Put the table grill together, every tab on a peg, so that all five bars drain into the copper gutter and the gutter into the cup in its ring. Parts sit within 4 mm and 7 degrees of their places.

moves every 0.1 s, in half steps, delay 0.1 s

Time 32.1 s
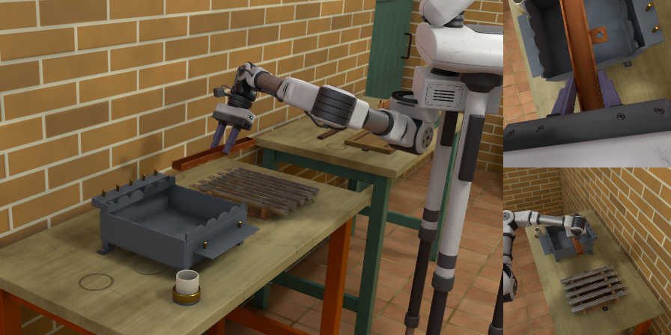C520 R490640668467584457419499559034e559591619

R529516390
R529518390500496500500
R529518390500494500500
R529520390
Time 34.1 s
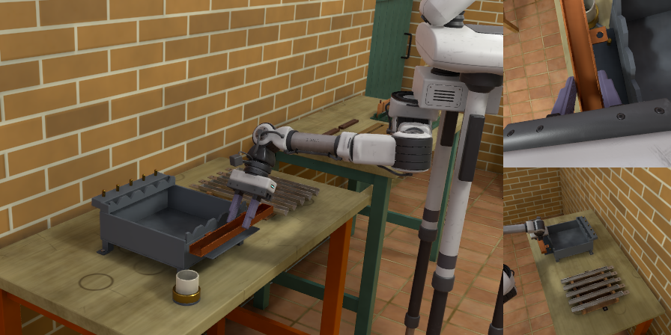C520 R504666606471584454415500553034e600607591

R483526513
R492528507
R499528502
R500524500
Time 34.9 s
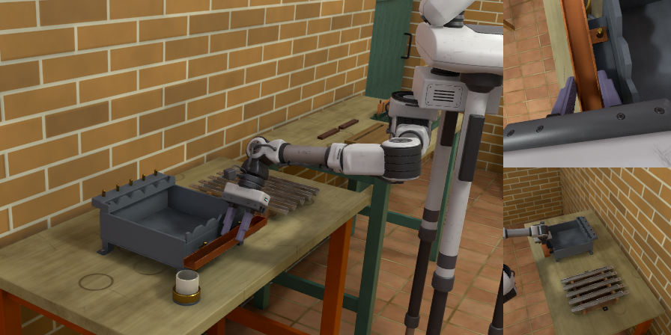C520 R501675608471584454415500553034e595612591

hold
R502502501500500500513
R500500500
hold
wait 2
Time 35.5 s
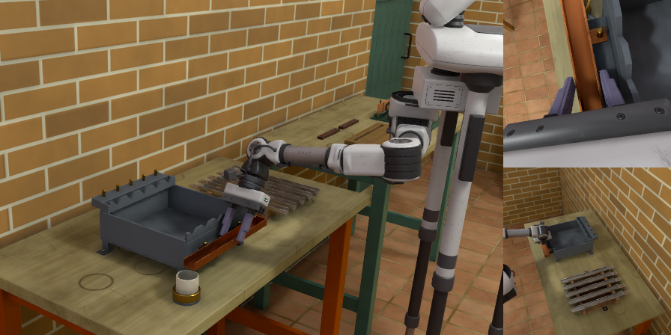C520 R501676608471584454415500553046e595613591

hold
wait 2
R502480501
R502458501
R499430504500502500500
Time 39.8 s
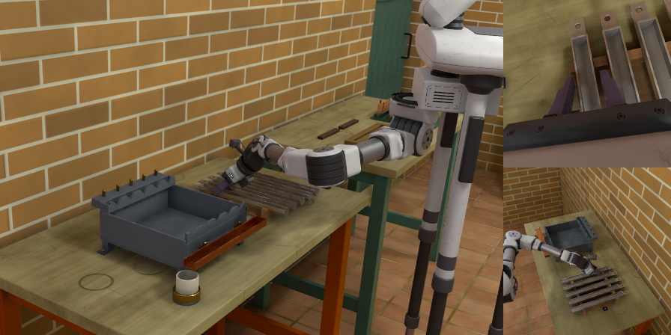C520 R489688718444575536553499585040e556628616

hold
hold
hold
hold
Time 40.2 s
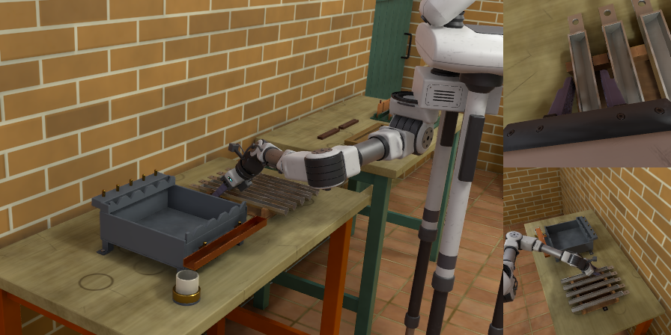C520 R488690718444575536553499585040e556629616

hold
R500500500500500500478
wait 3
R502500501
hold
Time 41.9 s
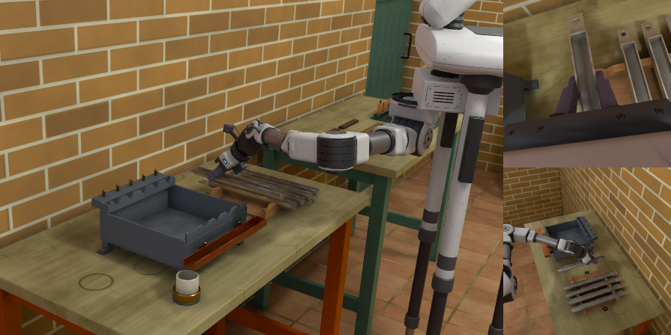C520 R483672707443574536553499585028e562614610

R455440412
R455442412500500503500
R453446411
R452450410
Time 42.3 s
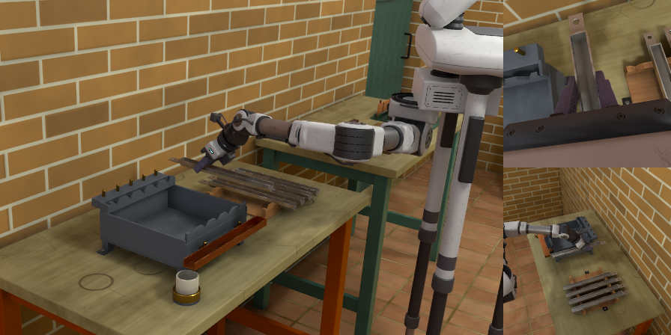C520 R474659689443573537554499584028e570607604

R451458407500498500500
R451464405
R451476402502500501500
R449486401
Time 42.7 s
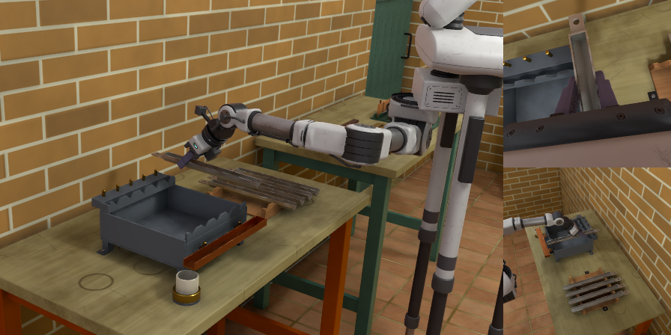C520 R463649670442573537553499585028e574608602

R448498402
R448508402499500502500
R451516405
R455520410499498502500
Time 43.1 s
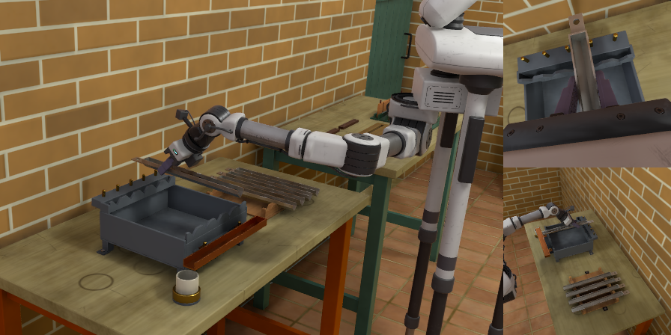C520 R452648649442572538554499584028e572615602

R461522424
R469522438
R477518453
R483514465500500500500
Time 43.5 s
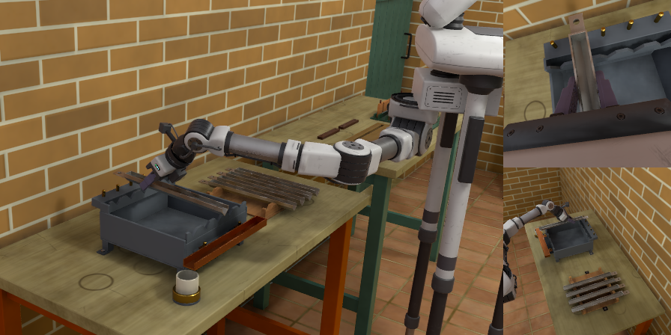C520 R444653632441571538554499584028e568621605

R490506483
hold
hold
hold
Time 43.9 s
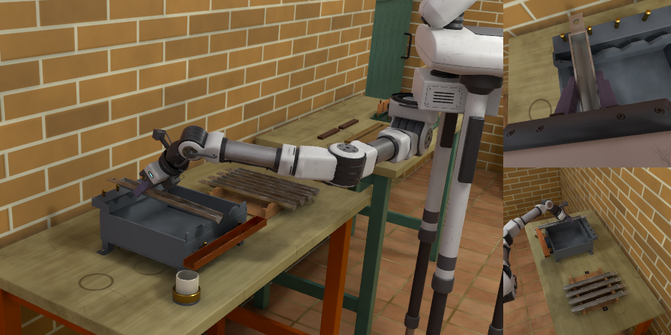C520 R441655628441571538554499584028e565622607

R493500490
R487504481
R482506474
R480510473
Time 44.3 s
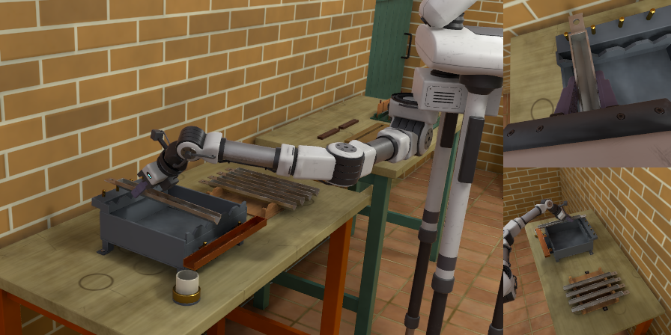C520 R440655626441571538554499584028e564623608

R484520478500498500500
R492528487
R498530493
R500526497
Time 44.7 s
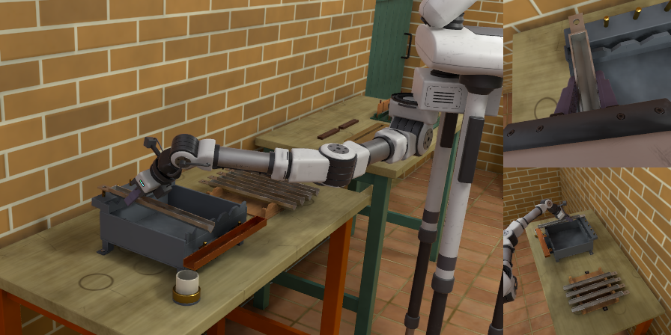C520 R437659621440571538553499585028e561625611

R500522500
R502516501
R502508501
hold
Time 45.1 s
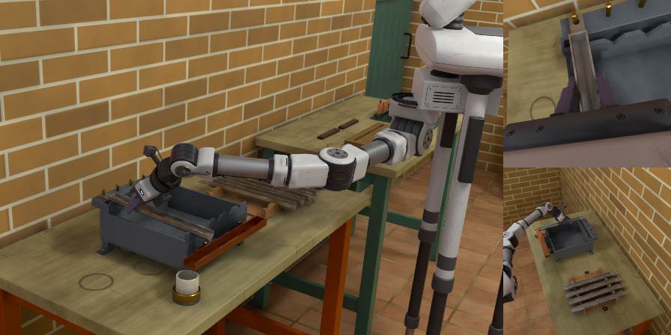C520 R437664621440571538553500585028e561627611

hold
R500502500501500498512
R500500500
R502500501500500500500
hold
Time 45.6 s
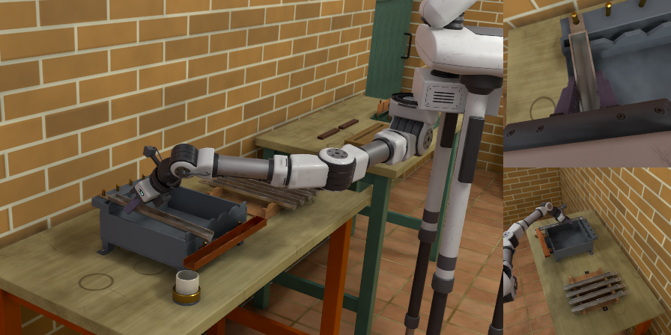C520 R437664621441571538553499585034e560627611

hold
R500498500
hold
hold
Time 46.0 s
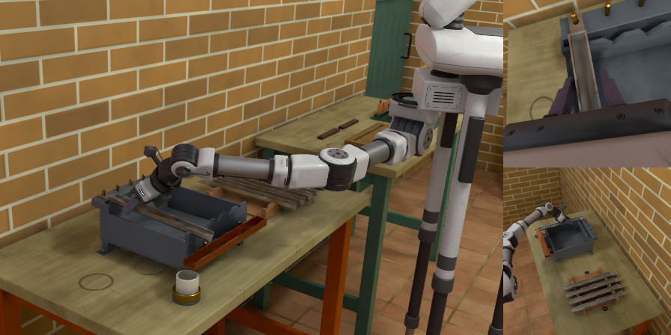C520 R437664621440571538553500585040e561627611

hold
R500484500
R500462500
R500434503
R505422511
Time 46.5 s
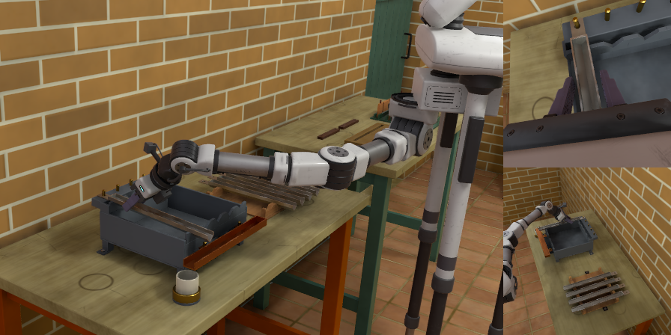C520 R437660621440571538553500585040e561625611

R520434540
R539460568
R551490587
R555506595500500497500
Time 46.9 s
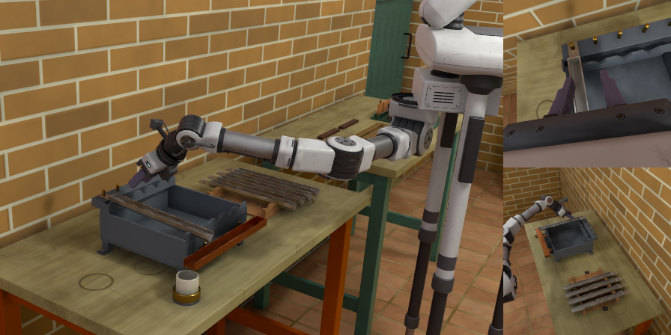C520 R441647629440571538553500585040e565619607

R555516597
R555518595
R553518593
R553520596
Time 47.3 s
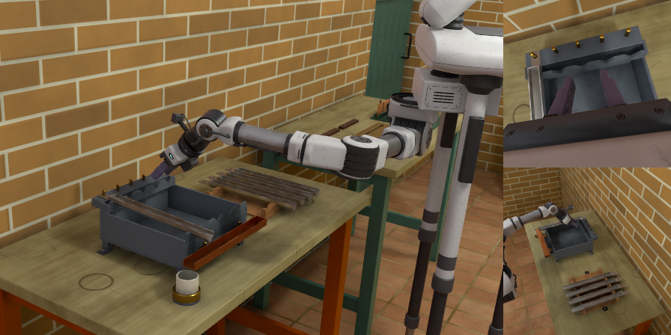C520 R454650651441572537553500585040e574614601

R553524596498502499500
R555524595
R553526593498500499500
R553528593
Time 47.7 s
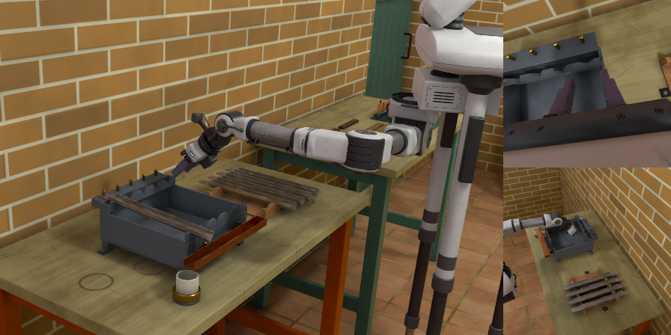C520 R464655669441572537553500585040e575611601

R552530595
R553532593500500497500
R553532593
R553534593
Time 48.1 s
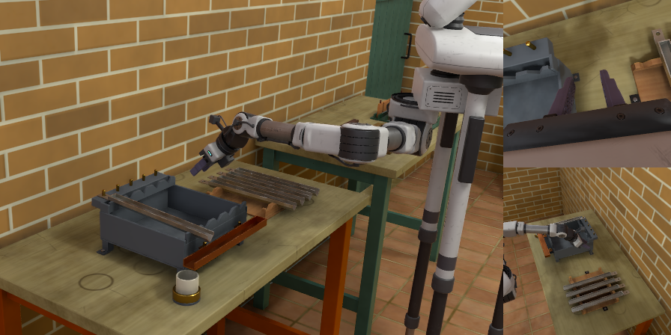C520 R475661689442573536553500585040e571607604

R551536592
R553538591
R551538587500500497500
R548536583e453528540
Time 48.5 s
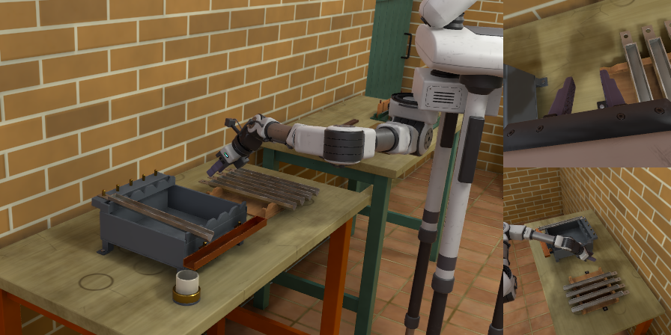C520 R486668708442573536553500585040e563611609

R541530572e458522541
R533526559
R524520545
R518514533
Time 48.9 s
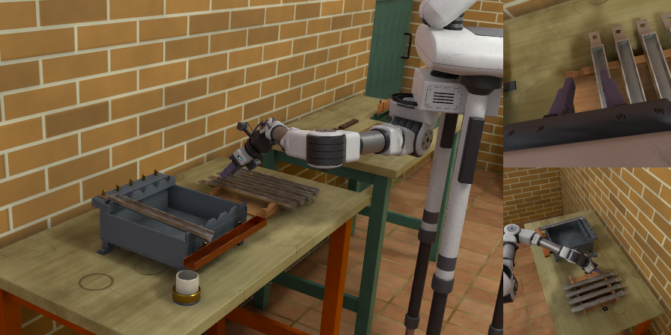C520 R495675723443574536553500585040e554617618

R510508517
hold
R501500498
hold
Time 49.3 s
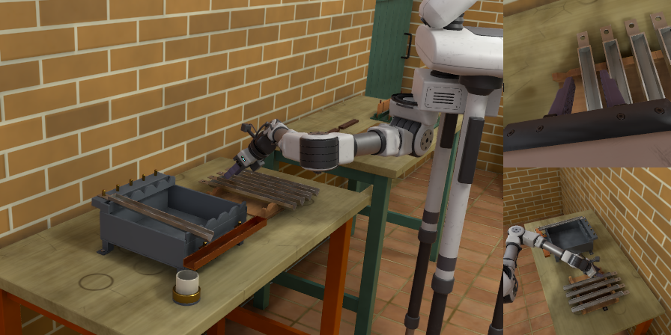C520 R497677728443574536553500585040e551619621

R500504500
R499518502
R496534502
R495548504
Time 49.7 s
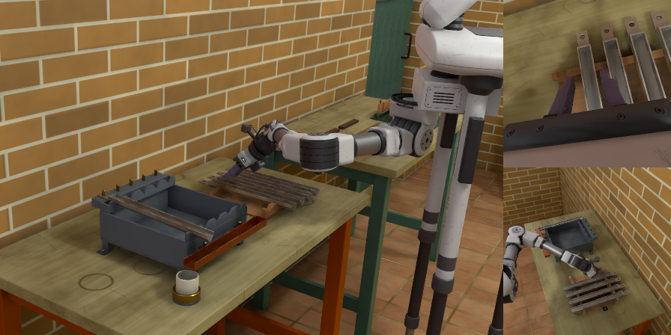C520 R497678728443574536553500585040e551620621

R494552505e494530508
R495546506
R495532504
R497518500
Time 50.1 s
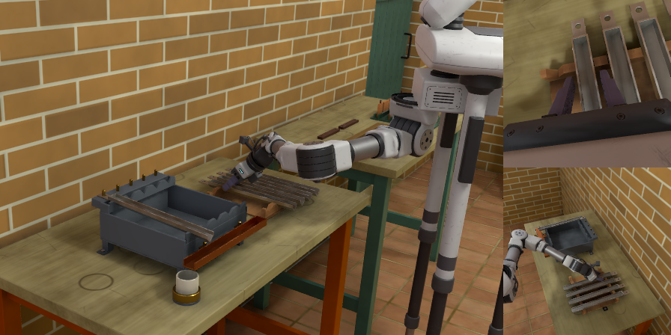C520 R496688729443574536553499585040e550627622

hold
hold
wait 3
R498498499
hold
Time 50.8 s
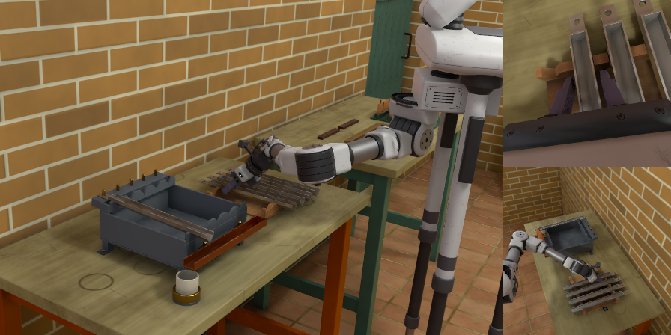C520 R495690729443574536553499585040e550628623

hold
hold
R500500500500500497478
hold
R500500500500500500500
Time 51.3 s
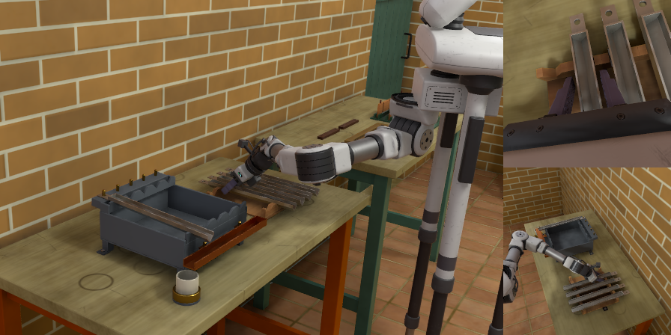C520 R495690728444574536553499585040e550628623

hold
hold
hold
hold
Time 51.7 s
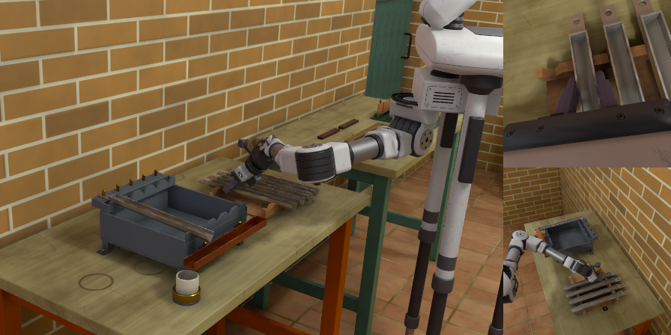C520 R495690729444574536553499585028e550628623

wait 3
R498482499
R498460496
R492436484
R482424467
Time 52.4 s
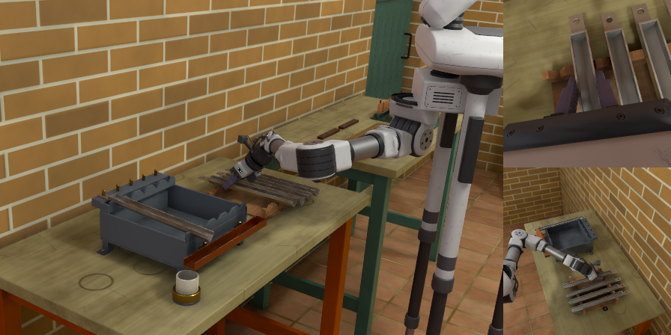C520 R495683727443574536553499585028e551623621

R470426443e533434465
R458436425502500501500e546440454
R454442414e552450453
R453444411e552458456
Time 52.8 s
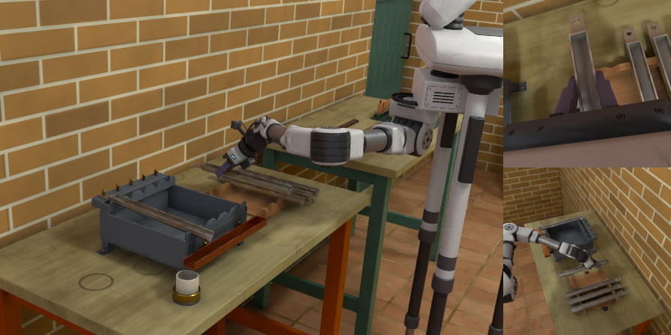C520 R488671715443574536553499585028e557614615

R453446411e549460464
R453448411500500503500e547464470
R453452411e542476474
R453454408
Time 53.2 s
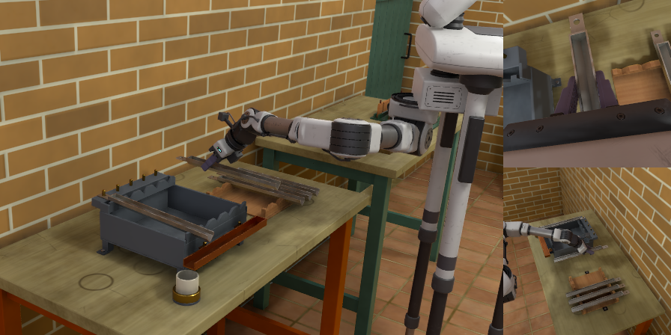C520 R479660697442573537553499585028e567606607

R453460406
R451464405
R451472405500500500500
R449478403
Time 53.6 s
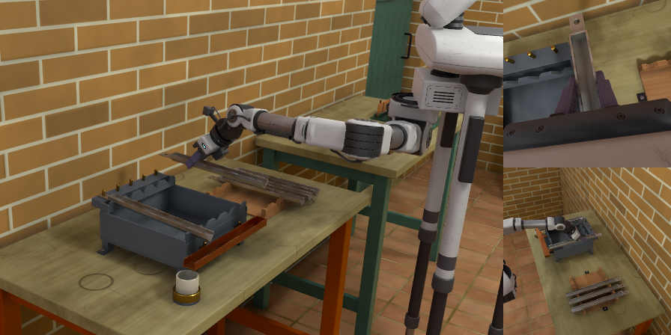C520 R468652677442573537553499585028e574605603

R449488403500500503500
R448496402
R451506405
R453510411
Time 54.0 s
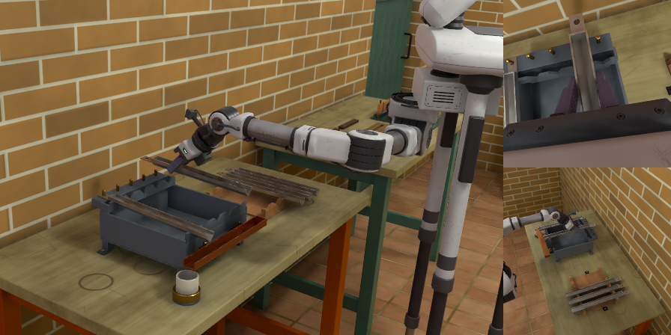C520 R458650657441572538554499584028e575611601

R461514424
R469518438
R477518453
R484512468500498500500
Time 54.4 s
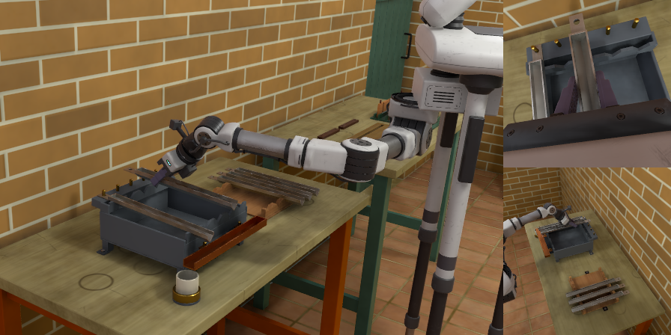C520 R449653640441571538553500584028e572618602

R492506484
hold
hold
hold
hold
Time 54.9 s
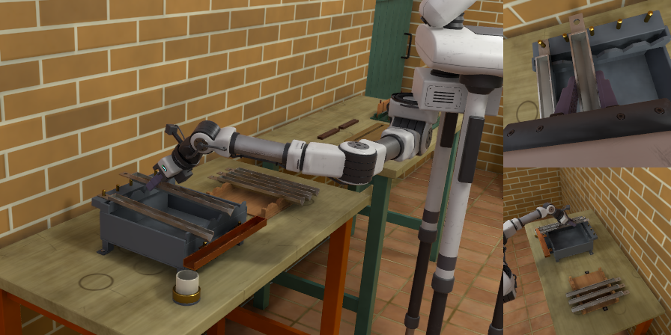C520 R448654638441571537553499585028e571619602

R494500491
R489504482
R483508475
R481512471500500500500
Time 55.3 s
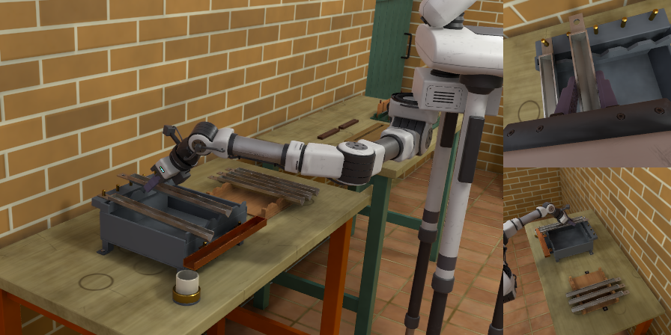C520 R446655636441571538553499585028e570620603

R487520478
R494528488
R498530496
R500526497
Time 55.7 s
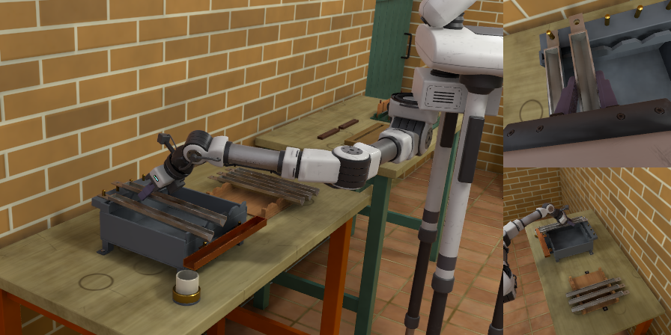C520 R444660632441571538553499585028e568623605

R500520500
R501514498
R502508501
hold
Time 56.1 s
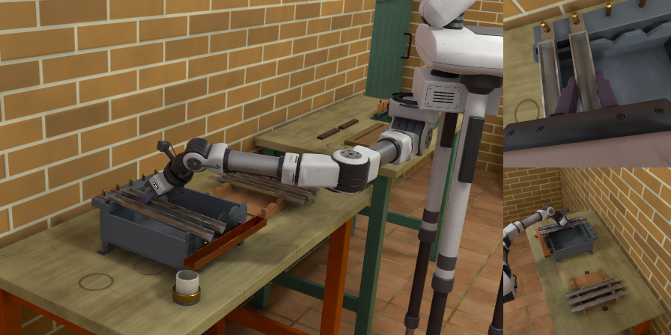C520 R444664632440571538553499585028e568626605

hold
R500500500500500500512
hold
hold
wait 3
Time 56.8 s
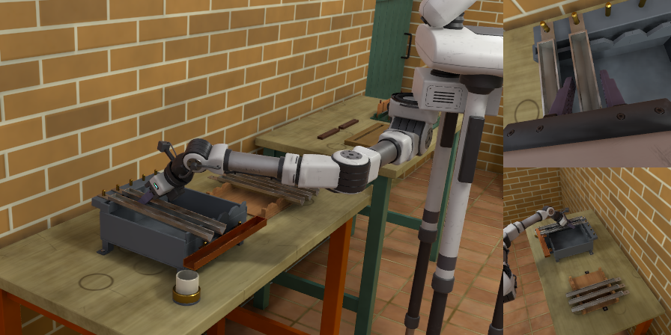C520 R444664632440571538553499585040e568626604

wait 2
R500482500
R500460500
R502434501
R506424509
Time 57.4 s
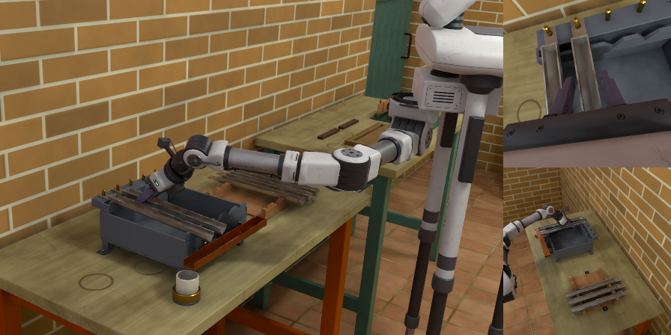C520 R444660632440571538553499585040e568624604

R522442541
R540472571
R549502588498500499500
R553518591
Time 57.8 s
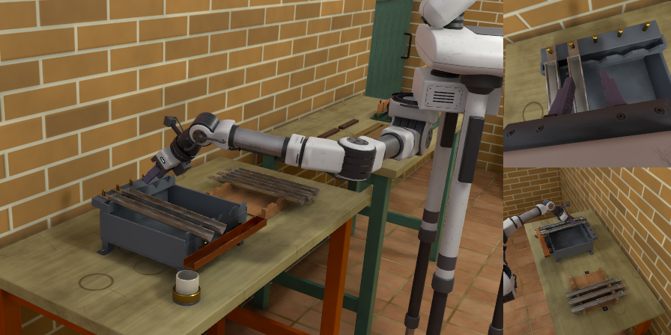C520 R448649640440571538553499585040e571617603

R553526593
R553528593
R553528593
R553528593500500497500
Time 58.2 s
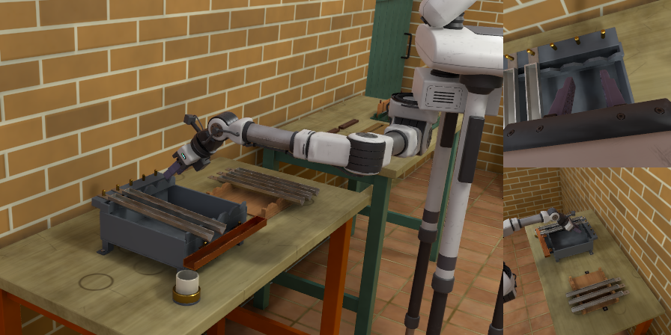C520 R459653659441571537553500585040e576612600

R551528592
R552528595
R553526593
R553528593498502499500
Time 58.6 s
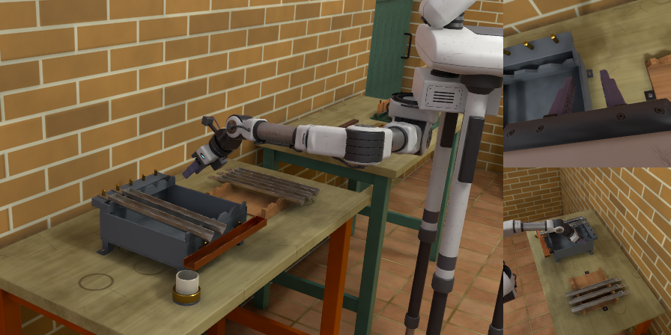C520 R470659679441572536553500585040e574607602

R553528593
R552528595
R553528593500500497500
R553528593
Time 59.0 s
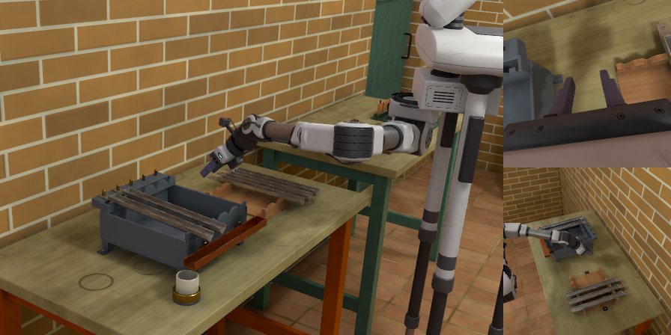C520 R482665699442573536553500585040e568608606

R553528593
R553528593e446526550
R553528591498500499500e445520554
R549526585
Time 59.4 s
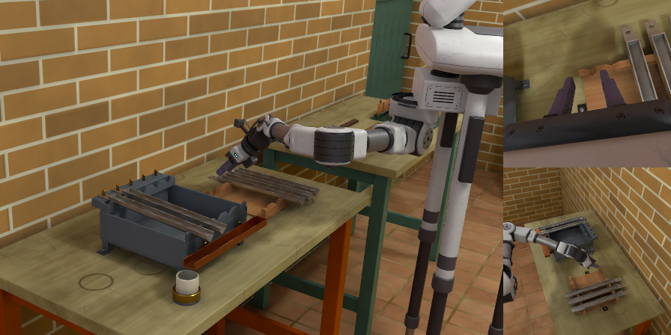C520 R493671718443573536553500585040e557613614

R543522574
R535518560
R526514546
R520510534
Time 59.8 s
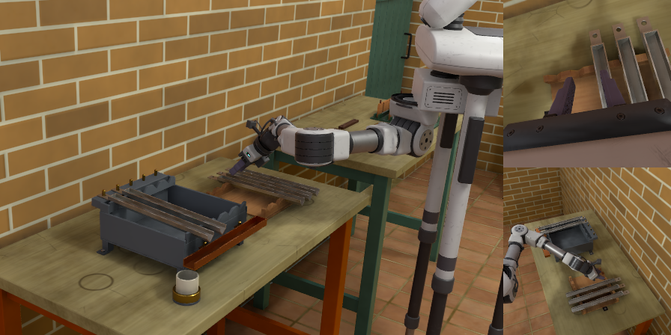C520 R502676735443574536553500585040e546619627

R510504517
R504502505
hold
hold
R497518500501500498500
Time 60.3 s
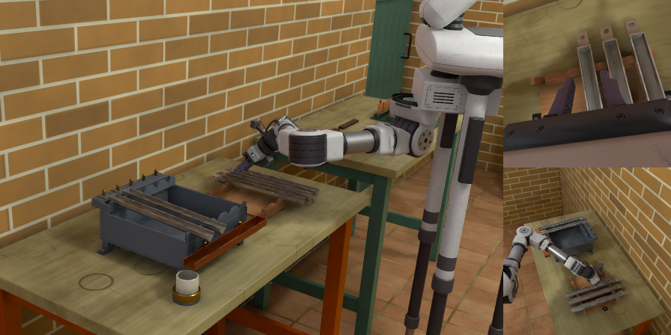C520 R504677738443574536553500585040e545620629

R496534502e495516506
R495548504
R494550505
R494546505
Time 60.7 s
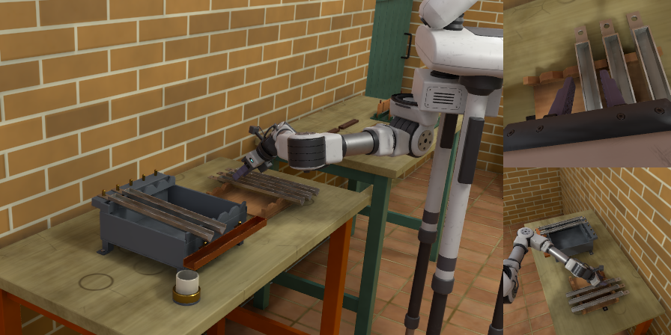C520 R503683739443574536553499585040e545623630

R495534504
R497518500
R500506500
hold
